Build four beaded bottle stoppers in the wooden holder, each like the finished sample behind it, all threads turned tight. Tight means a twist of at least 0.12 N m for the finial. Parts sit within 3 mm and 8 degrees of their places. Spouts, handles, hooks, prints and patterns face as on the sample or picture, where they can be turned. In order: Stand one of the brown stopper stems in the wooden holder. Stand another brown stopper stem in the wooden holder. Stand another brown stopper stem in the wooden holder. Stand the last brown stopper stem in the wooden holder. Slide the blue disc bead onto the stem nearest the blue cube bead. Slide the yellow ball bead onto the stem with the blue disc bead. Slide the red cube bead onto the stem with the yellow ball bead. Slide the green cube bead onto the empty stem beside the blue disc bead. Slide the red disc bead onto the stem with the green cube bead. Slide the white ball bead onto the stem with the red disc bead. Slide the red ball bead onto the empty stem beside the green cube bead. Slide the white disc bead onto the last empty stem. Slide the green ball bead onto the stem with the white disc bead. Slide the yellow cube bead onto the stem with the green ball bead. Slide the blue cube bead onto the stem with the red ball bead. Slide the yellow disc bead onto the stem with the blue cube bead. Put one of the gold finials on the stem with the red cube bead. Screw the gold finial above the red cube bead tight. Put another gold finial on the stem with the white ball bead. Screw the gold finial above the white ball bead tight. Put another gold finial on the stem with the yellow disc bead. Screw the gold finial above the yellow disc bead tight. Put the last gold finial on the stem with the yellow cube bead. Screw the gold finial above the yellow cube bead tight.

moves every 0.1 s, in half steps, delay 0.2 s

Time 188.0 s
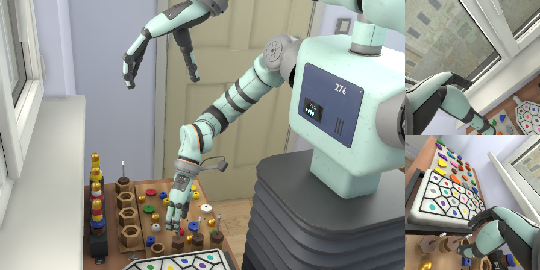C526 R497650427500600500459501409040t513513605i520566605m506565605e522620518 L488543382500600500593500537081t513510603i518411604m503410605e565509339

R502540499t500499500m500501500
R502526501t500499500
R502512501
hold
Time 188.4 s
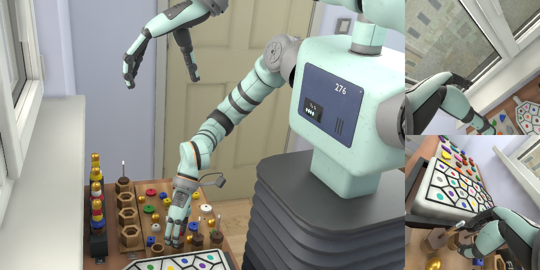C526 R497659427500600501459501409039t513514604i520565605m505566605e524622518 L488543382500600500593500537081t513510603i518411604m503410605e565509339

hold
hold
Rt500505500i500495500m500495500
hold
Ri500494500m500495500
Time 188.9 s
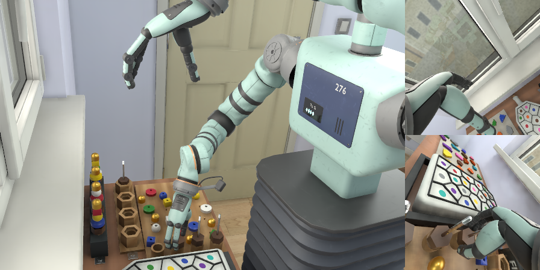C526 R497661427500600500459501409038t513514604i520564605m505565605e525622518 L488543382500600500593500537081t513510603i518411604m503410605e565509339

Rt500504500i500495500m500495500
Rt500504500m500495500
hold
Ri499498499m500499499
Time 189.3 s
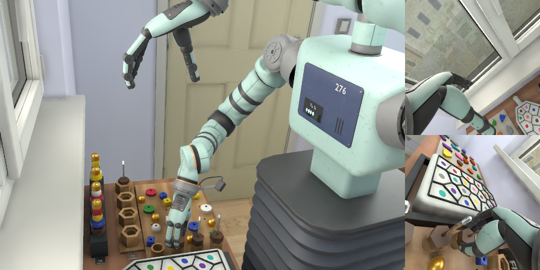C526 R497661427500600500459500409028t513518604i520558606m505559605e525622518 L488543382500600500593500537081t513510603i518411604m503410605e565509339

Rt500507499i499495499m500498499
Rt501513497i499493498m500495498
hold
R500490500t501514496i499492498m500493498
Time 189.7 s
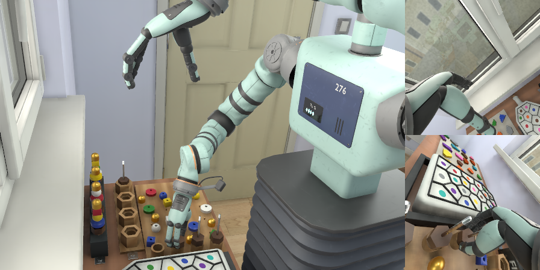C526 R497661427500600500459501409025t513519605i520557605m505558605e525622518 L488543382500600500593500537081t513510603i518411604m503410605e565509339

R500478500t501513497
R502464499500502500500
R502450501
R496452507
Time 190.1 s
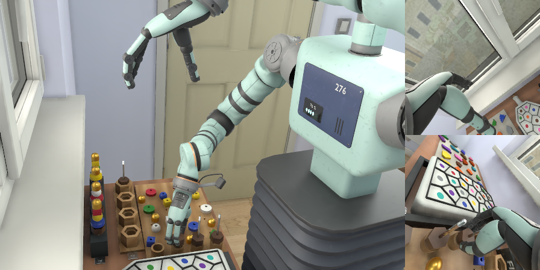C526 R497658427500600500459500409024t513520604i520557605m506557605e524622519 L488543382500600500593500537081t513510603i518411604m503410605e565509339

R486472516500504500500
R472488533500508500500
R453494553500512500500
R442496566500516500500
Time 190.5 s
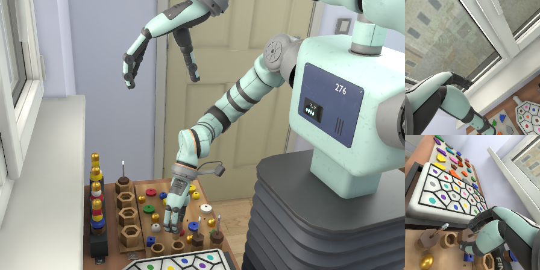C526 R493651431500600500456501410024t513520604i520557605m506557605e521619522 L488543381500600500593500537081t513510603i518411604m503410605e565509339

R437498572500516500500
R435498572501516502500
R435498572501518502500e505480538
R437498572500518500500e505480534
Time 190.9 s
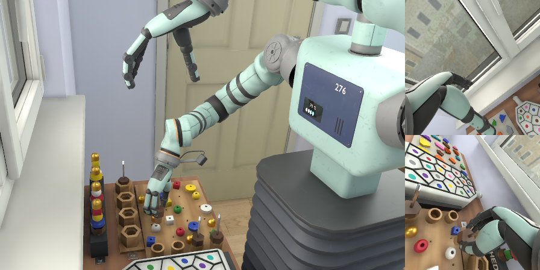C526 R481651444501600500447500415024t513520604i520557605m506557605e521615530 L488543382500600500593500537081t513510603i518411604m503410605e565509339

R437498572500516500500e500476531
R437498572502516501500e497476526
R440496567502516501500e497480519
R453496553500514500500
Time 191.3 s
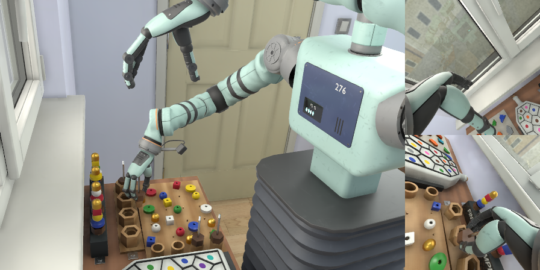C526 R464651462501600500435501424024t513520604i520557605m506557605e522608539 L488543382500600500593500537081t513510603i518411604m503410605e565509339

R471496535500510500500
R485496519
R496496507501502502500
hold
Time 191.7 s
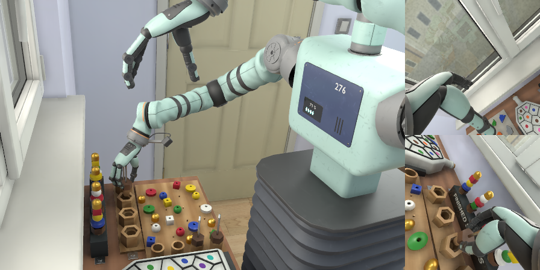C526 R456651471501600500430501429024t513520604i520557605m506557605e521606542 L488543382500600500593500537081t513510603i518411604m503410605e565509339

hold
hold
hold
R503504497
R503512497
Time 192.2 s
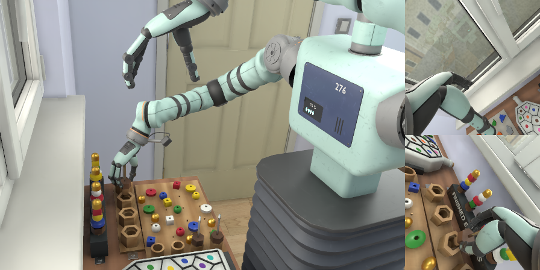C526 R456651471500600500429500429024t513520604i520557605m506557605e521605542 L488543382500600500593500537081t513510603i518411604m503410605e565509339

R504518499500502500500
R504524499
R502528499
R502526499
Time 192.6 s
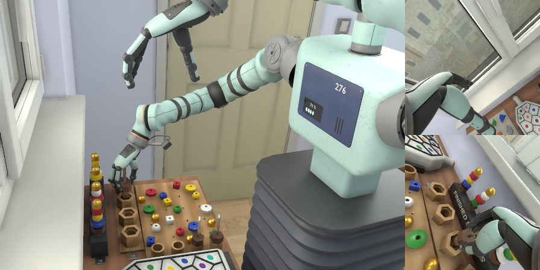C526 R456654471500600500429500430024t513520604i520557605m506557605e522607541 L488543382500600500593500537081t513510603i518411604m503410605e565509339

R502518501
R504510499
R504506499
R502504499t502514496m499494498
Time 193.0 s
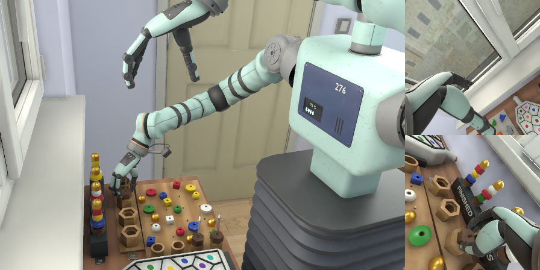C526 R456660471500600500429500430024t513520604i520557605m506557605e523609539 L488543382500600500593500537081t513510603i518411604m503410605e565509339

hold
hold
hold
Rt501507498i500496499m500497499 L502498499
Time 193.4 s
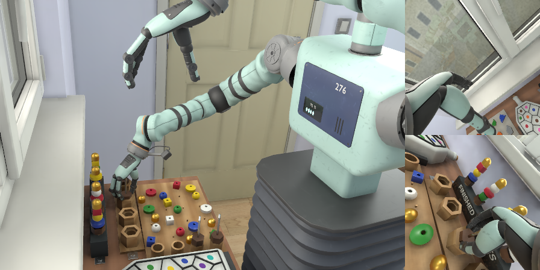C526 R456661471500600500429500430024t513520604i520556605m505557605e524610539 L488543382500600500593500537081t513510603i518411604m503410605e565509339

Rt499500500i500501500m501500500
Rt500499500m500501500
Rt500499500i500502500m500502500
Rt500499500i500503500m500503500
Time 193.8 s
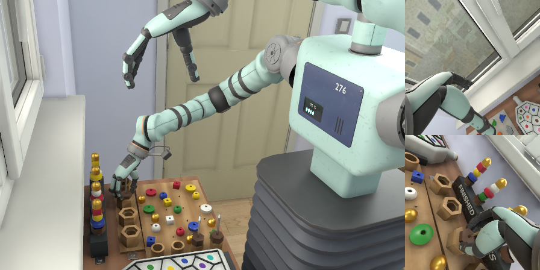C526 R456661471500600500429500430027t513518604i520557605m505558605e524610539 L488543382500600500593500537081t513510603i518411604m503410605e565509339

Rt500498500i500503500m500503500
Rt500493500i500510500m500508500
Rt500494500i500511500m500509500
Rt500496500m500508500
Ri500502500m500503500
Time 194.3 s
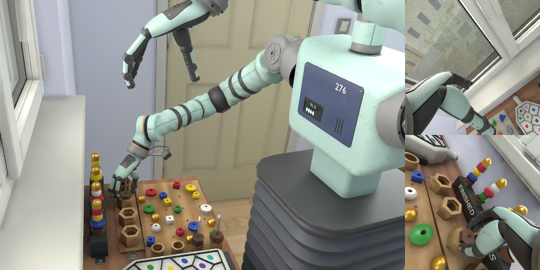C526 R456661471500600500429500430033t513515604i520561605m505561605e524610539 L488543382500600500593500537081t513510603i518411604m503410605e565509339

Ri500499500
Rm500499500
R502488499i500499500
R504474499
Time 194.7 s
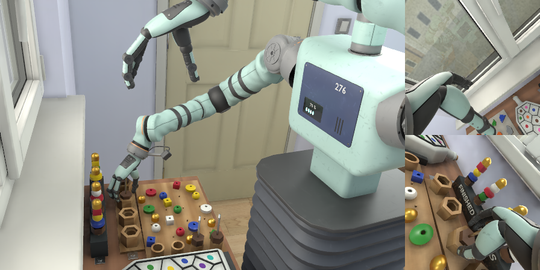C526 R456662471500600500429500430044t513511604i520568605m505568605e524610539 L488543382500600500593500537081t513510603i518411604m503410605e565509339

R514452490
R529428477500498500500
R546422464500496500500
R565432450
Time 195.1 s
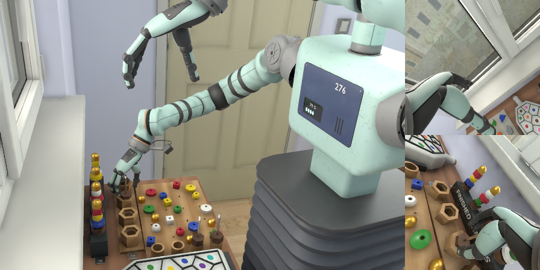C526 R458654469500600500429500430044t513511604i520568605m505568605e523608540 L488543382500600500593500537081t513510603i518411604m503410605e565509339

R577454441500496500500
R583478435
R585490434499496498500e506536463
R583494435499494498500e508540456
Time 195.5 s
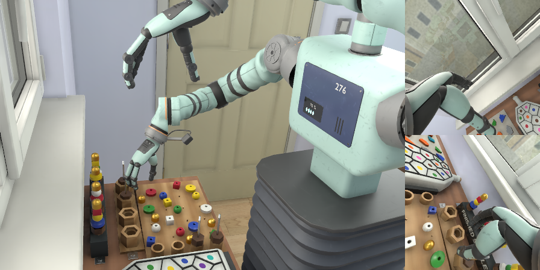C526 R472642458499600500431500428044t513511604i520568605m505568605e522607541 L488543382500600500593500537081t513510603i518411604m503410605e565509339

R583496435
R585498434500496500500
R583498435500496500500
R582496437500496500500
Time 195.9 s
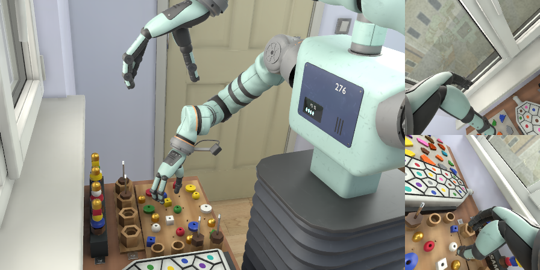C526 R491642444500600500433500426044t513511604i520568605m505568605e524615532 L488543382500600500593500537081t513510603i518411604m503410605e565509339

R567496450500496500500
R546498464
R526498480499498498500
R511498495
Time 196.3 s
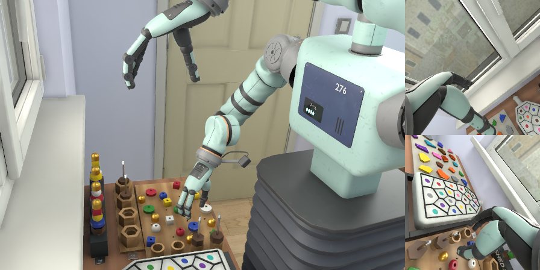C526 R507641431500600500435500424044t513511604i520568605m505568605e527623519 L488543382500600500593500537081t513510603i518411604m503410605e565509339

hold
hold
hold
hold
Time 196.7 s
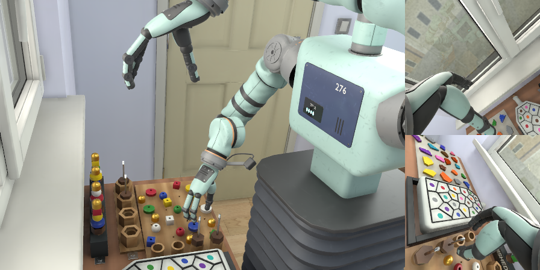C526 R509642430500600500435500424044t513511604i520568605m505568605e528625516 L488543382500600500593500537081t513510603i518411604m503410605e565509339

R502514499t500502500i500498500m500498500
R502532501500498500500t500504500
R503542503t500502500
R502550501t500504500i500498500m500498500
R502554501t500499500i500499500m500499500
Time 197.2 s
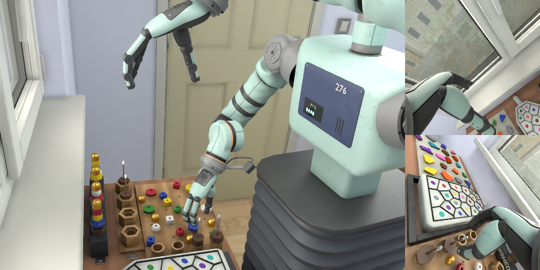C526 R509647430501600500436501423040t513513604i520566605m505566605e530625519 L488543382500600500593500537081t513510603i518411604m503410605e565509339

R502554501
R502540499m500501500
R502526499
R502512501
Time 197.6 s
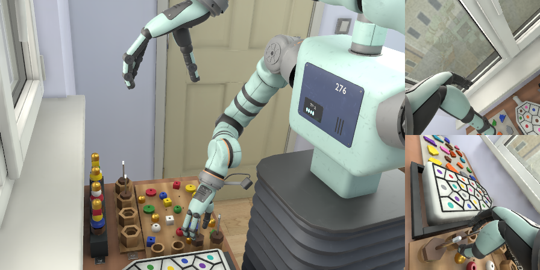C526 R509658430501600500436501423039t513514604i520565605m505565605e532625520 L488543382500600500593500537081t513510603i518411604m503410605e565509339

hold
hold
R502496499
Rt500503500i500498500m500498500
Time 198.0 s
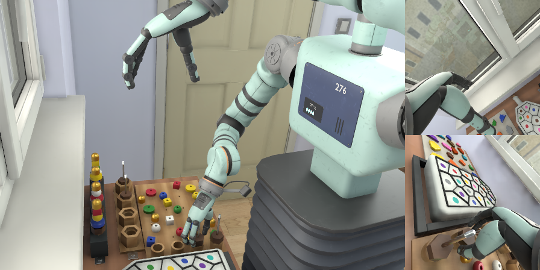C526 R509661430501600500436501423040t513513604i520565605m505566605e533625521 L488543382500600500593500537081t513510603i518411604m503410605e565509339

Rt500505500i500495500m500495500
hold
Rt500504500i500495500m500496500
Rt500504500i500496500m500496500
Ri500496500m500496500
Rt500504500m500496500
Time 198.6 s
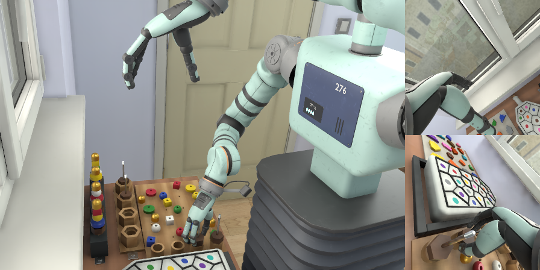C526 R509661430501600500436501423030t513518604i520559605m505561605e533626521 L488543382500600500593500537081t513510603i518411604m503410605e565509339

Ri500499500m500499500
Rt501509498i499497499m500498499
Rt501513496i499494498m500496498
R500496500t501512497m500495498
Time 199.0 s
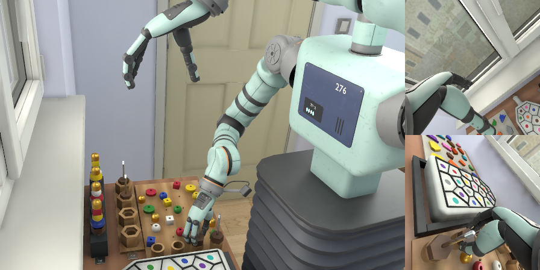C526 R509661430501600500436501423027t513519605i520558605m505558605e533626521 L488543382500600500593500537081t513510603i518411604m503410605e565509339

R500482500t501513497i499492498m500493498
R502466501
R502454501e486496494
R499448502e481494493
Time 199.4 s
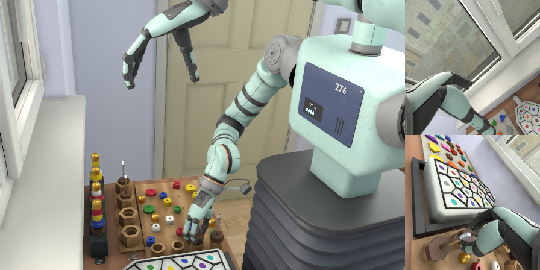C526 R509659430501600500436501423025t513521604i520558605m506558605e533625521 L488543382500600500593500537081t513510603i518411604m503410605e565509339

R482462509
R463484517500502500500
R440496530500504500500
R420498541501506502500
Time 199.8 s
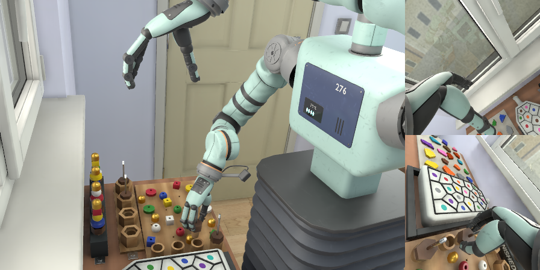C526 R506651431501600500436500423024t513520604i520557605m506557605e529624520 L488543382500600500593500537081t513510603i518411604m503410605e565509339

R409498546501506502500
R407498545500504500500
R409496545500504500500
R409496546501506502500
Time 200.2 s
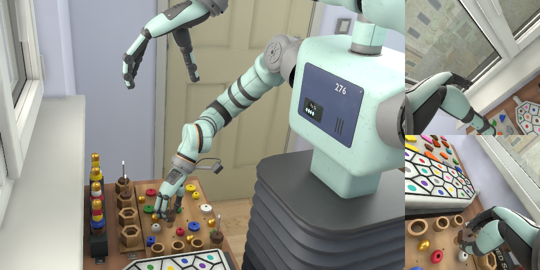C526 R488651440500600500433501426024t513520604i520557605m506557605e523618527 L488543382500600500593500537081t513510603i518411604m503410605e565509339

R413496543501506502500
R422498539
R445496526500502500500
R469496517
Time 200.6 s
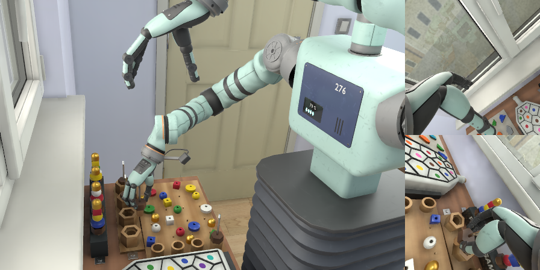C526 R467651450501600500430501428024t513520604i519557605m506557605e517610532 L488543382500600500593500537081t513510603i518411604m503410605e565509339

R488496508499502502500
hold
hold
hold
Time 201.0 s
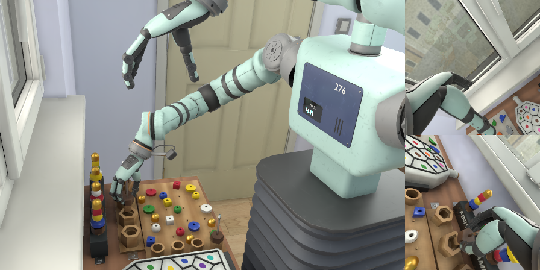C526 R461651453500600500429500429024t513520604i519557605m506557605e515607533 L488543382500600500593500537081t513510603i518411604m503410605e565509339

R502504499
R504512499502498499500
R504518499
R502524499
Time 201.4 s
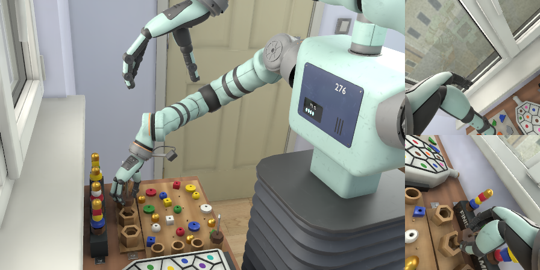C526 R461652453500600500429500429024t513520604i519557605m506557605e515607533 L488543382500600500593500537081t513510603i518411604m503410605e565509339

R502528499
R502526499
R504518501
R504510499
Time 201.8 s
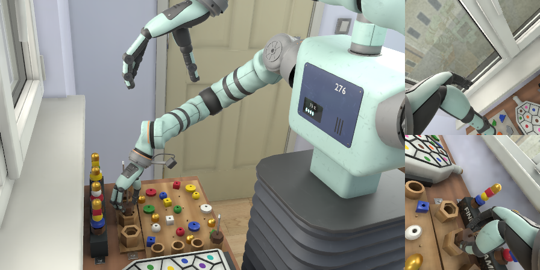C526 R461659453501600501430501429024t513520604i519557605m506557605e516610531 L488543382500600500593500537081t513510603i518411604m503410605e565509339

R502506499
R502504499
hold
hold
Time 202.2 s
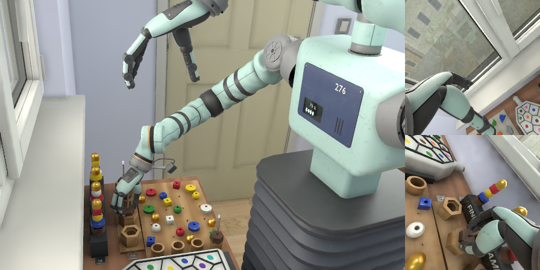C526 R461661453501600501430501429024t513520604i519557605m506557605e517611531 L488543382500600500593500537081t513510603i518411604m503410605e565509339

Rt501510498i500495499m499496499
Rt500503500i500498500m500499500
Rt500499500i500501500m500501500
Rt500499500i500501500
Rt500498500i500502500m500502500
Rt500498500i500503500m500503500
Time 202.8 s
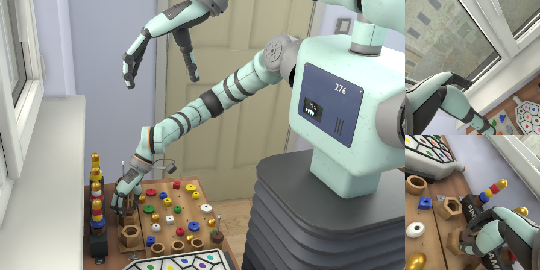C526 R461661453500600501430501429028t513518605i520558605m506559605e517611531 L488543382500600500593500537081t513510603i518411604m503410605e565509339

Rt500495500i500507500m500506500
Rt500494500i500510500m500507500
Ri500507500m500506500
Ri500503500
hold
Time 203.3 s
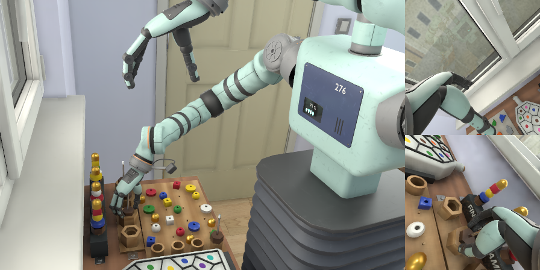C526 R461661453500600501430501429037t512514605i520565605m506564605e517611531 L488543382500600500593500537081t513510603i518411604m503410605e565509339

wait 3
R502494499
R502482499
R506466498498498501500
R523442493500494500500
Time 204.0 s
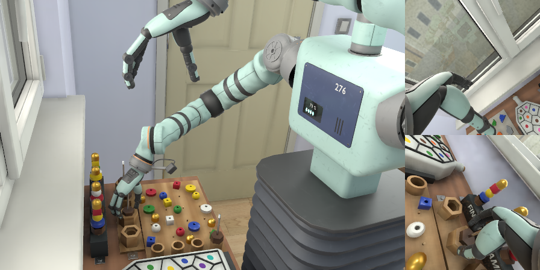C526 R461661453500600501430501429043t512512605i520568605m506567605e517611531 L488543382500600500593500537081t513510603i518411604m503410605e565509339

R542424488500488500500
R563426480500482500500
R580440473500476500500
R593462468500472500500
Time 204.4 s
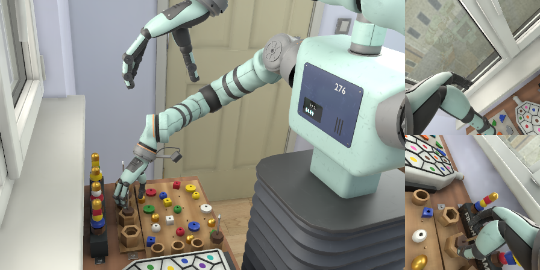C526 R466650451500600500433500425043t512512605i520568605m506567605e515607534 L488543382500600500593500537081t513510603i518411604m503410605e565509339

R598482466499470498500
R600492465499470498500
R601496467500470500500
R601498467500470500500
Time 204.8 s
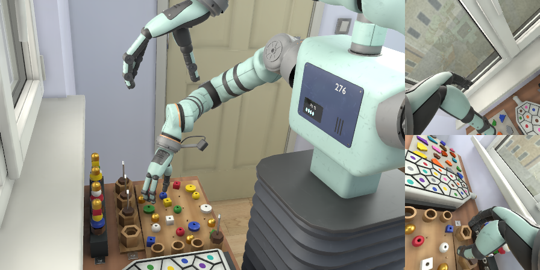C526 R485642445500600500449500414043t512512605i520568605m506567605e515605536 L488543382500600500593500537081t513510603i518411604m503410605e565509339

R601498467499470498500
R595498469499470498500
R586498472499472498500
R564496478501480498500
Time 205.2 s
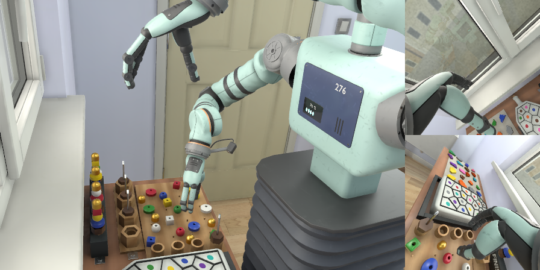C526 R509641437499600500473500404043t512512605i520568605m506567605e517611531 L488543382500600500593500537081t513510603i518411604m503410605e565509339

R540496487501488498500
R519498495e506510492
hold
hold
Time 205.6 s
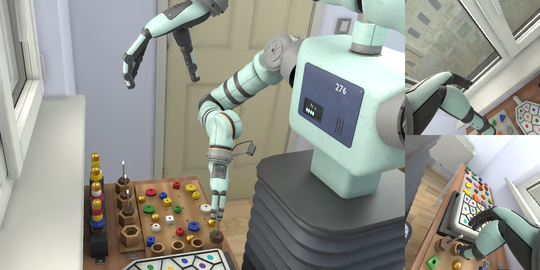C526 R521641433500600501486501401043t512512605i520568605m506567605e518614527 L488543382500600500593500537081t513510603i518411604m503410605e565509339

hold
R502514499t500503500i500499500m500499500
R502532499t501508499i500497500m500497500
R502542499498498501500t500503500i500499500m500499500
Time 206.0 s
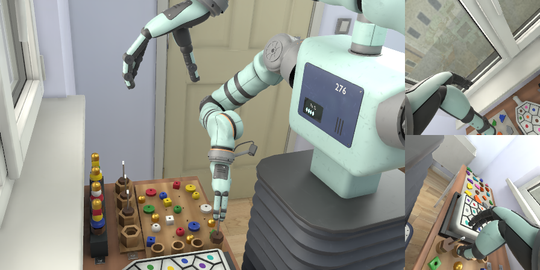C526 R521642433501600501486501401043t512512605i520568605m506567605e519614527 L488543382500600500593500537081t513510603i518411604m503410605e565509339

R502550499t500499500i500499500m500499500
R502554501
R502554501
R502542499
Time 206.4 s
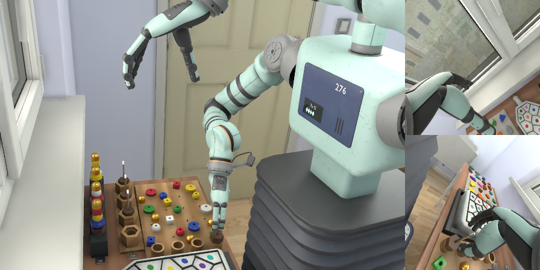C526 R521653433501600500487500401038t513515604i520566605m506565605e524617529 L488543382500600500593500537081t513510603i518411604m503410605e565509339

R502526499
R502512501
hold
hold
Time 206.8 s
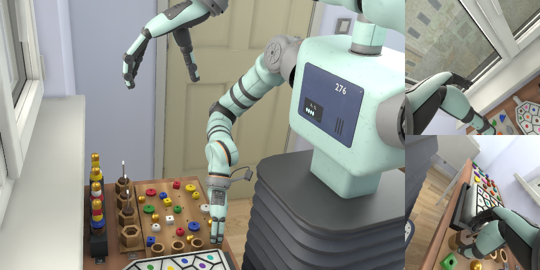C526 R521661433501600500487500401040t513514604i520566605m506565605e527619529 L488543382500600500593500537081t513510603i518411604m503410605e565509339

hold
Rt500505500i500495500m500495500
hold
hold
Rt500504500i500496500m500495500
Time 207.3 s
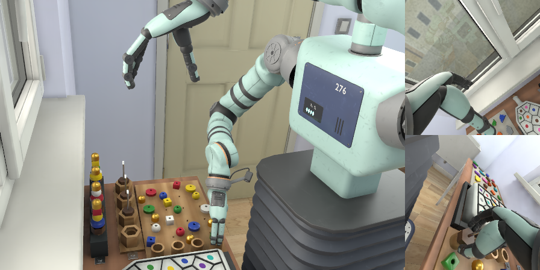C526 R521661433501600500487500401035t513515604i520564605m506563605e527619529 L488543382500600500593500537081t513510603i518411604m503410605e565509339

Rt500504500i500496500
Rt500504500i500496500
Ri500499499m500499499
Rt501509498i500498499m500497499
